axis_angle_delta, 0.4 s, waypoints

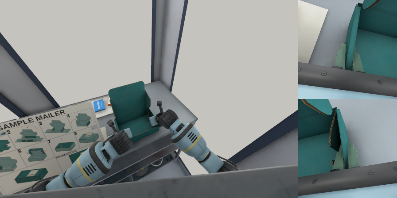R 522 -70 40, 62 26 -74, 37 -93 -1, 6. L 432 138 34, 63 24 -74, 38 -93 1, 10. Base. Head -5 42. Camera 93 -6 599, 74 -6 -67, -9 -100 0

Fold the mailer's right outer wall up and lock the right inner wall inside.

right position: 0.3 -0.7 -0.1; rotation: 0.95 0.30 0.04 14.8; gripper: 0.7
left position: 0.2 -0.3 -0.9; rotation: 0.30 -0.89 0.35 1.0; gripper: 0.8
base: 0.0 0.0 0.0
